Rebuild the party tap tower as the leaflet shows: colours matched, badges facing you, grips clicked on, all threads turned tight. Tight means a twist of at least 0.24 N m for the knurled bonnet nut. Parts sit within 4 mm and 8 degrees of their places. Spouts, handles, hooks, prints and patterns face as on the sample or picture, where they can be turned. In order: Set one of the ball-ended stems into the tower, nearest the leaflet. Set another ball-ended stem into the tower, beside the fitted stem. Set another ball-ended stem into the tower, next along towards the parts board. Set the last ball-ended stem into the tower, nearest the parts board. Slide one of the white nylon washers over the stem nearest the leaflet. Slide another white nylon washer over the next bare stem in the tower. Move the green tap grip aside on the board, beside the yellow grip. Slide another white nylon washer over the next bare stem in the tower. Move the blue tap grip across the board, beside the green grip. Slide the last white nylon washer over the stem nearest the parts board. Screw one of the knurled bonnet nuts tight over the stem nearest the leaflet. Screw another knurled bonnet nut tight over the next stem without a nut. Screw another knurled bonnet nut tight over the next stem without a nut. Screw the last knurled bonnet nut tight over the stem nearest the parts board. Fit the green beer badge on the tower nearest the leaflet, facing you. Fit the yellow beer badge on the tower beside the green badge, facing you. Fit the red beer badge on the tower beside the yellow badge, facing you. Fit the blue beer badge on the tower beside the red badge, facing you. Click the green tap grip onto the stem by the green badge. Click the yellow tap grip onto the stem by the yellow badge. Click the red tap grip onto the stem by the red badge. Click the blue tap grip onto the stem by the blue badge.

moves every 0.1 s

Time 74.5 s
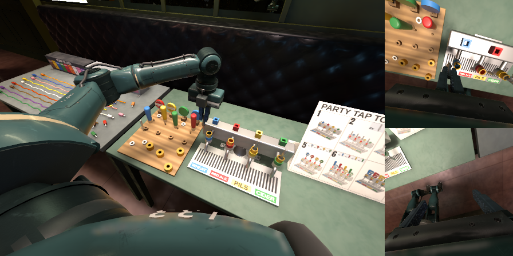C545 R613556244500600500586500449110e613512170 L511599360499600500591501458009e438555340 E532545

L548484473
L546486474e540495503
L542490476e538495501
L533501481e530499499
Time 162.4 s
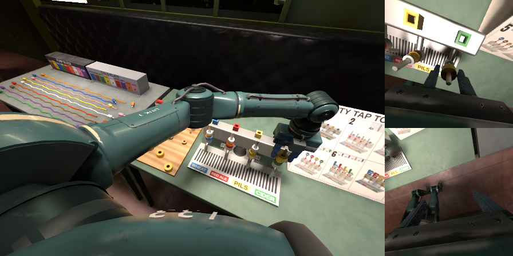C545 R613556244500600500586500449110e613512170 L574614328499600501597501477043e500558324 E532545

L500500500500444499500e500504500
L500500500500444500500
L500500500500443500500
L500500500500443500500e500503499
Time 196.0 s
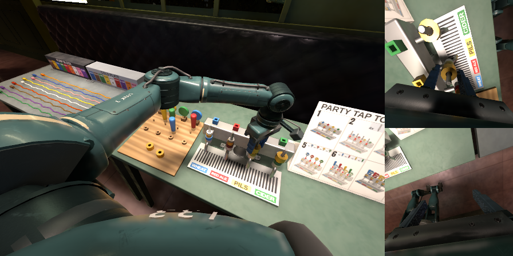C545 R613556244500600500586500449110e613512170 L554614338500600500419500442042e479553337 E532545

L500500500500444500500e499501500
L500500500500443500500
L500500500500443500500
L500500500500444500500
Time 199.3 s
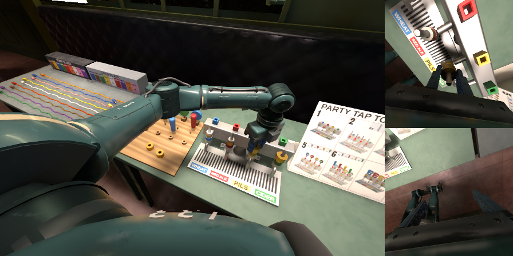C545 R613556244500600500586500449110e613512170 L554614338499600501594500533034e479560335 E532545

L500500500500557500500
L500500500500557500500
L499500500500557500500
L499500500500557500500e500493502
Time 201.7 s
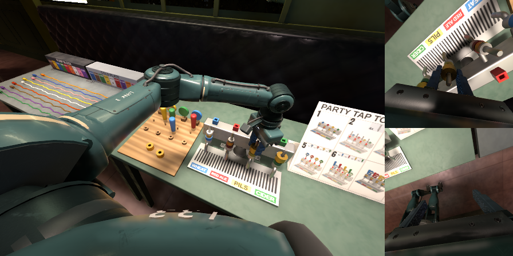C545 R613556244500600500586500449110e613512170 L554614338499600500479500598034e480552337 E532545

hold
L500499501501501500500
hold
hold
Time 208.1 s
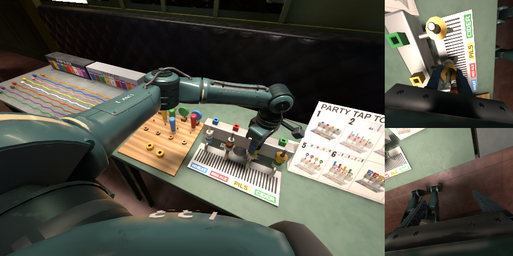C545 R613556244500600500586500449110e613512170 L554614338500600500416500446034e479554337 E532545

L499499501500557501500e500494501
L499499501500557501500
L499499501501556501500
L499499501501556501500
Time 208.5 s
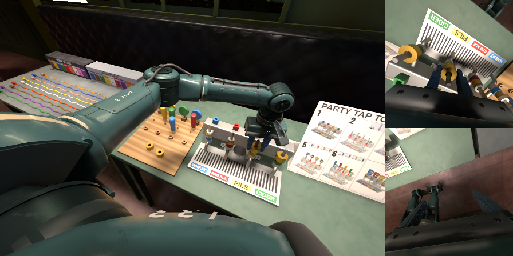C545 R613555244500600500586500449110e613512170 L554614338500600500403500525034e479552337 E532545

L500499501501557500500
L500499501501557500500e502495500
L500499501501556500500
L500499501501556500500
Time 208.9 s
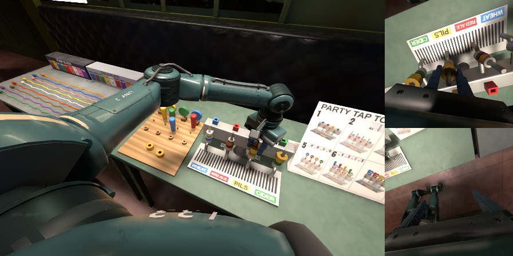C545 R613556244500600500586500449110e613512170 L554614338499600500453500588034e480551337 E532545

L500499501501544500500
L500499501501523500500
hold
hold
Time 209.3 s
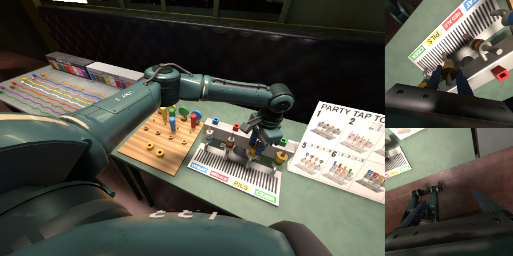C545 R613556244500600500586500449110e613512170 L554614338499600500479500598034e480552337 E532545

L500499501500507500500
L500499501500511500500
hold
hold
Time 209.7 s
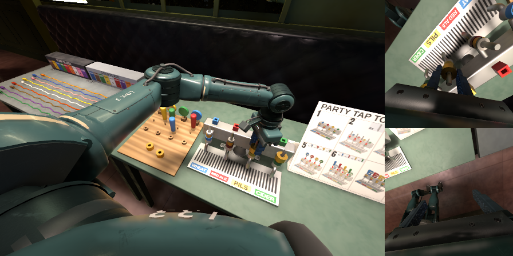C545 R613556244500600500586500449110e613512170 L554614338499600500487500599034e480551337 E532545

hold
L499499500500502500514
hold
hold
L500499500
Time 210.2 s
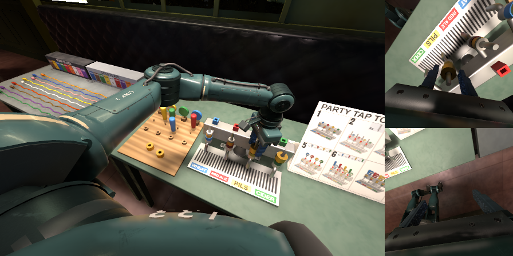C545 R613556244500600500586500449110e613512170 L554614338499600500488500599048e480551337 E532545

L500500500500501500500
L500500500
hold
hold
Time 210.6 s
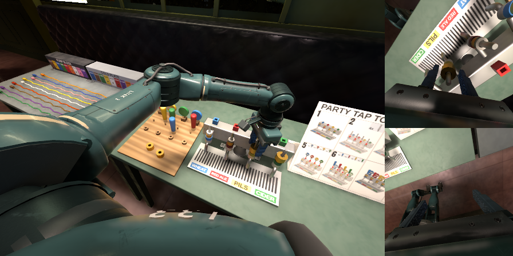C545 R613556244500600500586500449110e613512170 L554614338499600500489500599048e480551337 E532545

L500500500500477500500e501499500
L500500500500455500500
L500500500500445500500
L500500500500444500500e501501500
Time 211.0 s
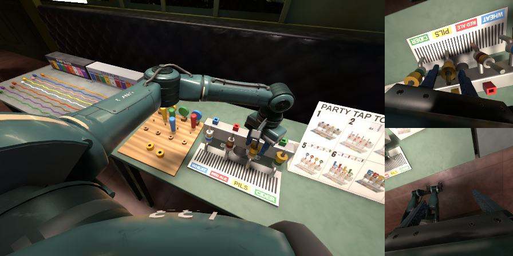C545 R613556244500600500586500449110e613512170 L554614338499600500433499574048e480552337 E532545

L500500500501443500500
L500500500501444500500
L500500499500444500500e499501500
L500500500500444500500
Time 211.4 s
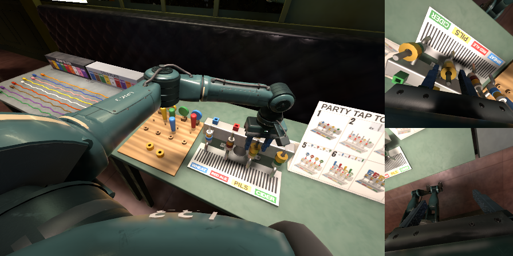C545 R613555244500600500586500449110e613512170 L554613338499600501400499502048e480552337 E532545

L500500500500444500500
L500501500500444500500
L500500500500444500500e498501500
L500500500500443500500
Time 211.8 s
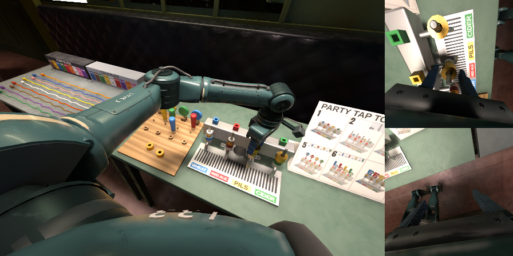C545 R613555244500600500586500449110e613512170 L554613338499600500430500428048e480553337 E532545

L500500500500443500500
L500500500500444500500
L500500500500444500500e500500500
L500500500500444500500
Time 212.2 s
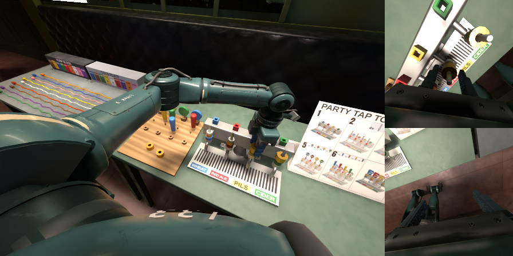C545 R613555244500600500586500449110e613512170 L554614338499600500505500400048e479554337 E532545

L500500500500444500500
L500500500500448500500
L500500500500466500500
hold
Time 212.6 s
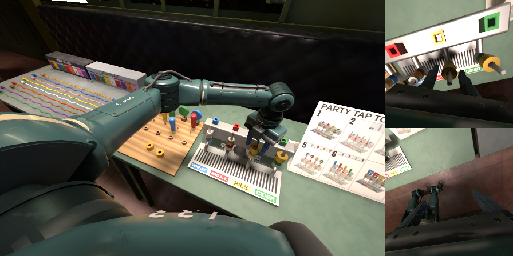C545 R613555244500600500586500449110e613512170 L554613338499600500560501420048e479556336 E532545

hold
hold
L500494500
L500486500
L499473501
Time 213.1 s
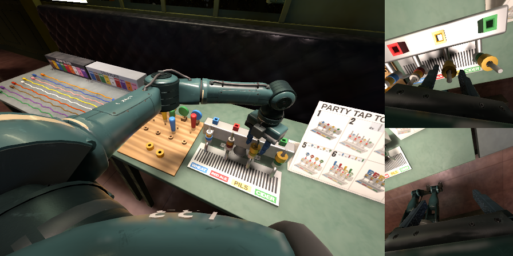C545 R613555244500600500586500449110e613512170 L554611338500600500561501421048e479555336 E532545

L496463501500498500500
L483465503500493500500e484482508
L468476505500488500500e470487511
L456494508500484500500e458498511
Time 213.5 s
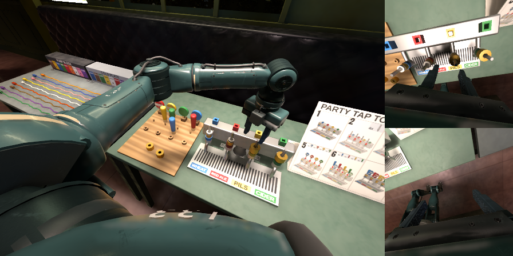C545 R613556244500600500586500449110e613512170 L549599339500600501566501425048e472549340 E532545

L451509508500482500500e453507508
L450516508500481501500e451509505
L451517508499481500500e451506502
L451517508499481500500e451508498
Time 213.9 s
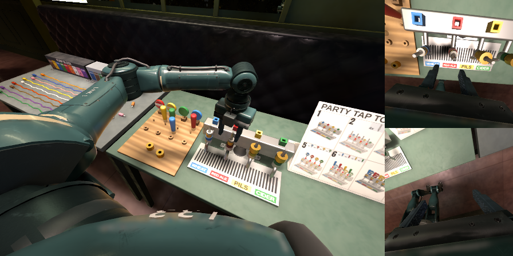C545 R613556244500600500586500449110e613512170 L526603342500600500585500448048e451551342 E532545

L450516509500481500500e452505495
L450517509500481501500
L450517508500481501500
L451517508500482500500
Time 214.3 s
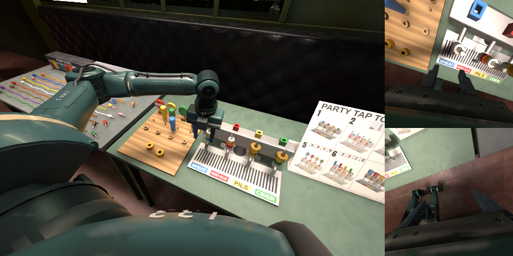C545 R613555244500600500586500449110e613512170 L505610345500600500597500474048e431553338 E532545

L450517508500482500500
L450516508500481500500
L451516509500481500500
L451516509500481500500
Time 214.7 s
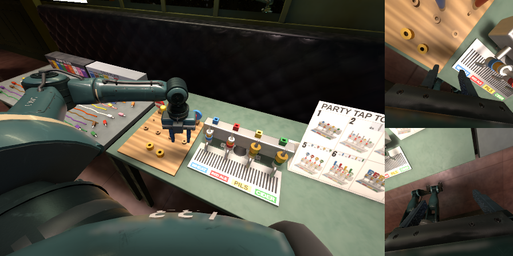C545 R613555244500600500586500449110e613512170 L487616348500600500600500498048e412553330 E532545

L451517508500482501500
L456522507500484501500
L463527506500487500500
L476529504500491500500
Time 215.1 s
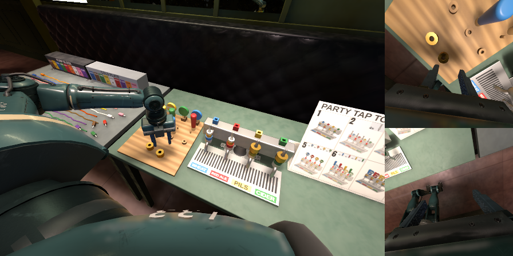C545 R613555244500600500586500449110e613512170 L466626351500600500597500525048e400551321 E532545

L487526502500495500500
L495520500
L498513500
hold
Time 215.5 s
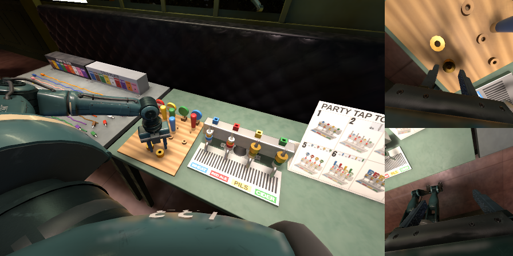C545 R613555244500600500586500449110e613512170 L462635352500600500596500529048e400553320 E532545

L501501500
hold
hold
hold
L500505500e503497503
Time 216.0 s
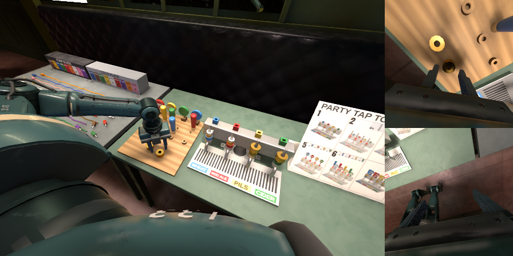C545 R613555244500600500586500449110e613512170 L463635352500600500596500529048e400553320 E532545

L500510500e504501503
L500515500e505505503
L500519500
L500516500
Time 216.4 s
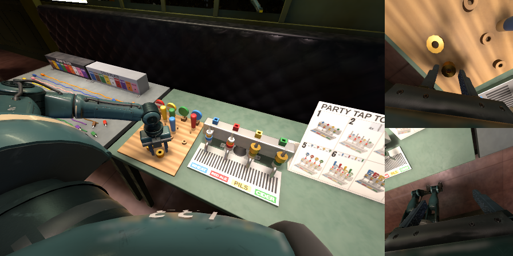C545 R613556244500600500586500449110e613512170 L463642352500600500596500529048e402554322 E532545

L500510500
L500504500
hold
hold
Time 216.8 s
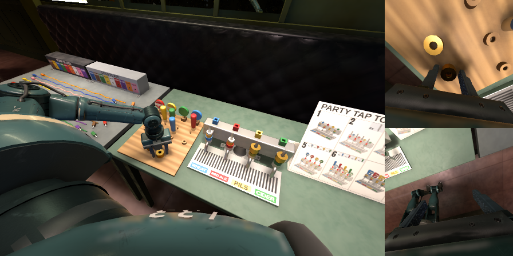C545 R613556244500600500586500449110e613512170 L463644352500600500596500529048e402555322 E532545

L500500500500500500480
hold
hold
hold
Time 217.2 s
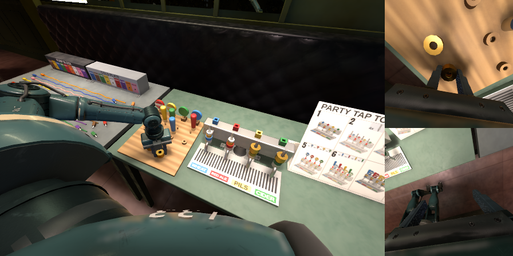C545 R613556244500600500586500449110e613512170 L463644352500600500596500529034e402555322 E532545

hold
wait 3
L499493500
L500484500
L501470500500499500500
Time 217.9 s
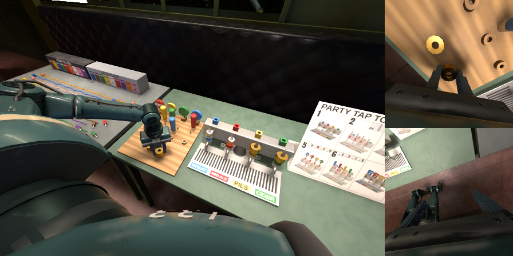C545 R613556244500600500586500449110e613512170 L463640352500600500596500529034e402554321 E532545

L505458500500498500500
L515453499500494500500
L528454498500490500500
L540462497500485500500
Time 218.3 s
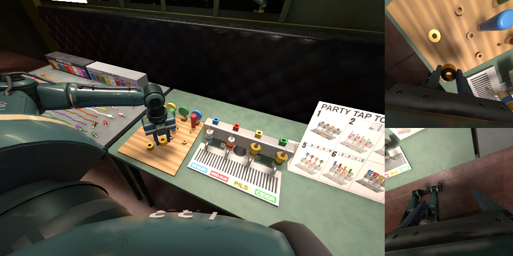C545 R613556244500600500586500449110e613512170 L471621351500600501592500540034e401551322 E532545

L547469497500482500500
L550473496499480500500e537504525
L550474496500480500500e539500524
L550474496500480500500e542500522
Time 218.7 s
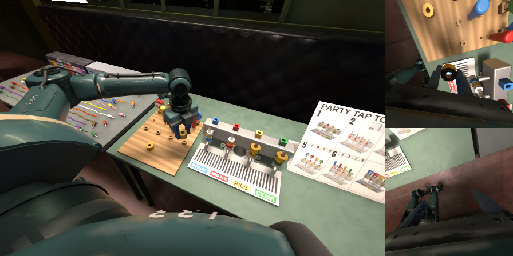C545 R613556244500600500586500449110e613512170 L489610350499600500579500561034e416552332 E532545

L550474496500480499500e546498520
L551474496500480499500
L550475496500480500500
L550474496500480500500
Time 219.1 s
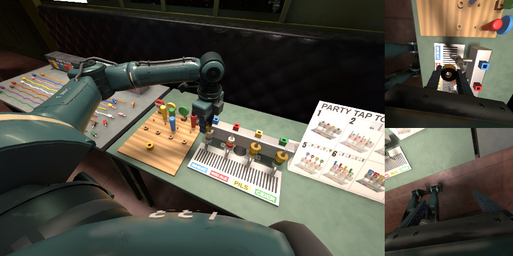C545 R613555244500600500586500449110e613512170 L513598348499600500555501583034e436551340 E532545

L549475496500480500500
L547481496500481500500
L543490496500483500500
L531506498501488499500
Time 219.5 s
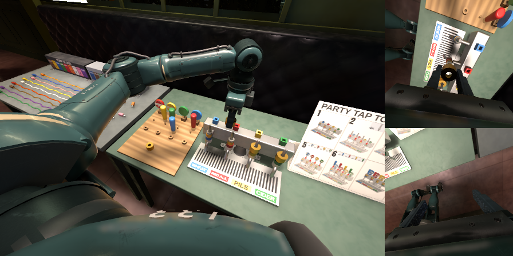C545 R613555244500600500586500449110e613512170 L530591347499600500534501594034e456548342 E532545

L517520499501493499500
L506522500
L501514500
L500506500
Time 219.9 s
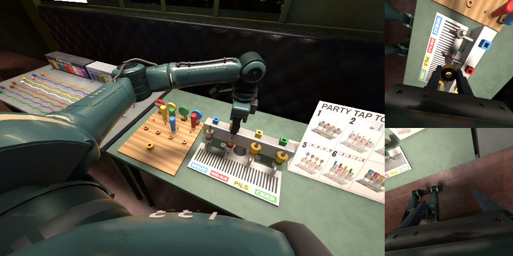C545 R613555244500600500586500449110e613512170 L534598347500600500528500596034e460552341 E532545

hold
hold
hold
L500505500e500499500
L500512500e499500500
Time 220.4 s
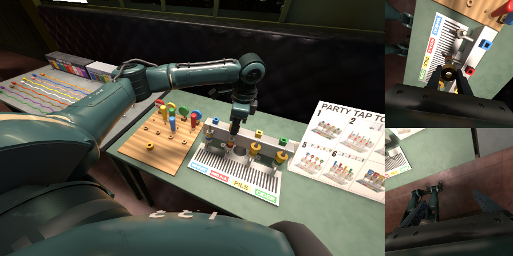C545 R613555244500600500586500449110e613512170 L534599347500600501528500596034e460552341 E532545

L500516500e499506499
L500517500e499508499
L500517500
L500517500
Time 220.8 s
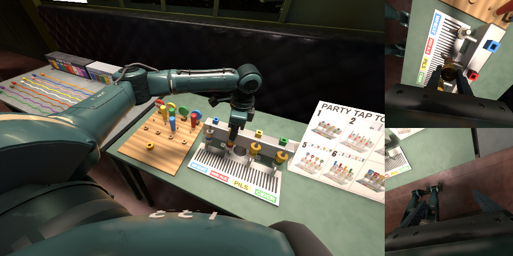C545 R613555244500600500586500449110e613512170 L534606347500600501528500596034e460555341 E532545

L500515499
L500512499
L500509500
L500508500
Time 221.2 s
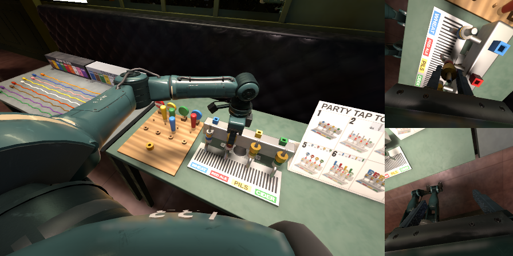C545 R613555244500600500586500449110e613512170 L534612347500600501528500596034e460557340 E532545

L500505500
hold
hold
L500501500500522500500
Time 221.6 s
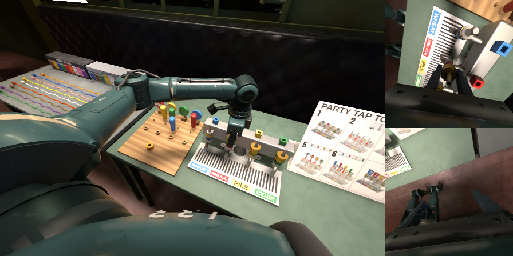C545 R613555244500600500586500449110e613512170 L534613347500600500531500595034e460558340 E532545

L500501500500545500500
L500501500500556500500
L500501500500556500500e501493501
L500501500500556500500
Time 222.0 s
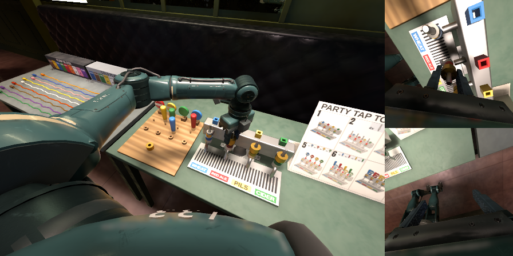C545 R613556244500600500586500449110e613512170 L534613347500600500589500545034e460557341 E532545

L500501500500556500500
L500501500500557500500
L500500500500557500500
L500500500500556500500e501495501
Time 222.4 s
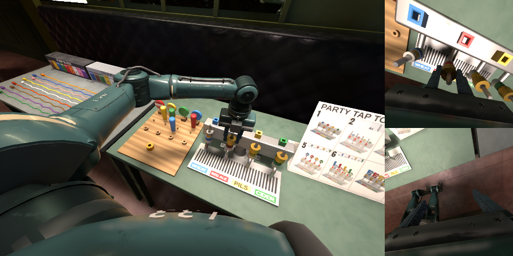C545 R613556244500600500586500449110e613512170 L534614347500600500594500465034e460556341 E532545

L500500500500556500500
L500500500500556500500
L499500500500556500500
L499500500500556500500e501495501
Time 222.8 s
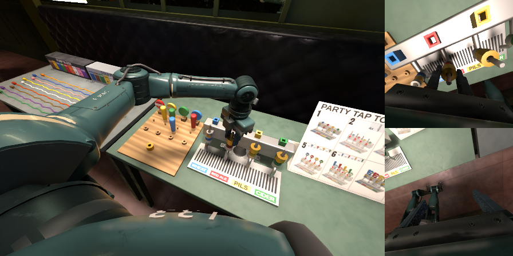C545 R613556244500600500586500449110e613512170 L534614347500600500539500408034e460554341 E532545

L499500500500556500500
L499500500500556500500
L499500500500557500500
L499500500500556500500e502494501
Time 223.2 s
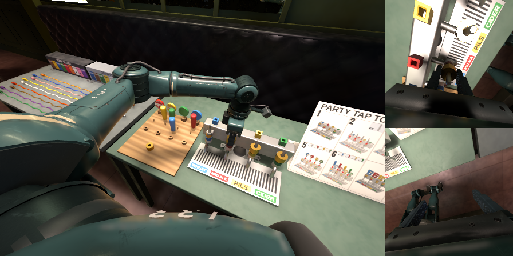C545 R613556244500600500586500449110e613512170 L534613347500600500459500409034e460553341 E532545

L499500501500556500500
L499500501500556500500
L499500501501556500500
L500500501500556500500
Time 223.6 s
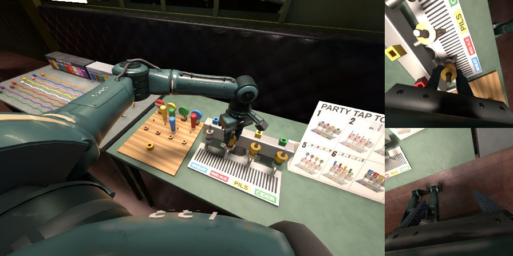C545 R613555244500600500586500449110e613512170 L534613347500600500405500467034e460551341 E532545

L500500501500557500500e501496500
L500500501500557500500
L500500501500556500500
L500500501500556500500
